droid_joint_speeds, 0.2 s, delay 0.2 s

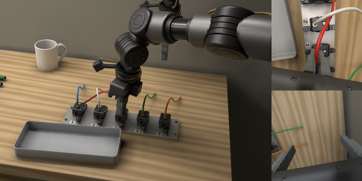R joints 111 -24 135 90 54 19 -155, 579 -257 150, 0 0 -100, 0 -100 0, 110. L joints 85 -20 -133 22 -58 31 130, 679 -2 66, 13 -7 -99, -27 -96 3, 7. Torso joints 807. Camera 508 918 753, 12 -82 -55, -99 -17 4

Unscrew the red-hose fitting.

[0.00, 0.01, 0.00, 0.00, 0.00, 0.00, -0.01, 0.00, -0.04, -0.10, -0.28, -0.16, 0.08, 0.28, 0.45, 1.00, 0.000]
